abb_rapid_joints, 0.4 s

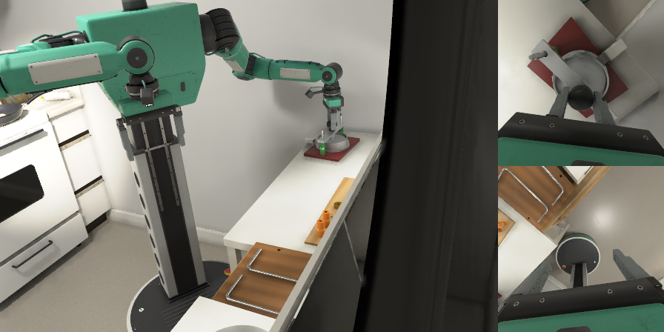R joints 98 39 -92 118 -83 90 -101, 485 -125 370, 0 0 -100, 0 -100 0, 110. L joints -56 30 57 110 58 -89 -145, 110 668 106, -1 0 -100, -90 43 1, 41. Torso joints 795. Base. Camera 1375 -326 724, -81 39 -43, 48 87 -11
T_ROB_R: MoveAbsJ [97.7,38.8,-91.8,117.7,-83.3,89.9,-101.2], vmax, fine, tool0;
T_ROB_R: g_MoveTo 110.0;
T_ROB_L: MoveAbsJ [-55.5,30.4,57.0,110.3,57.9,-88.8,-145.5], vmax, fine, tool0;
T_ROB_L: g_MoveTo 40.7;
Set_torso [794.7];
Set_base [0.0,0.0,0.0];

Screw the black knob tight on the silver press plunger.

T_ROB_L: MoveAbsJ [-57.8,31.7,56.3,110.3,59.4,-86.8,-154.8], vmax, fine, tool0;
T_ROB_L: g_MoveTo 51.0;
Set_base [-0.1,0.0,0.0];
